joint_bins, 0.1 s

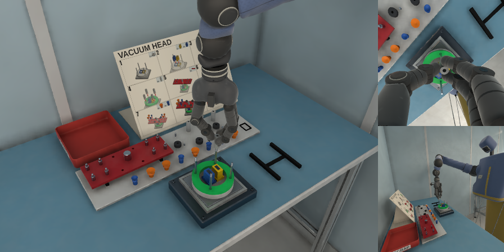R joints 119 28 -117 114 -71 19 -55, 678 -111 179, -4 -4 -100, -67 -74 6, 0, tips 0 -12 177, 15 9 178, -15 12 178. Torso joints 662. Base. Camera 101 261 755, 70 -35 -63, -45 -89 0

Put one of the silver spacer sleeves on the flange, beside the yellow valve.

127 127 128 127 128 128 128 0 128 128 128 128 128 128 128 128 128 128 128 128 128
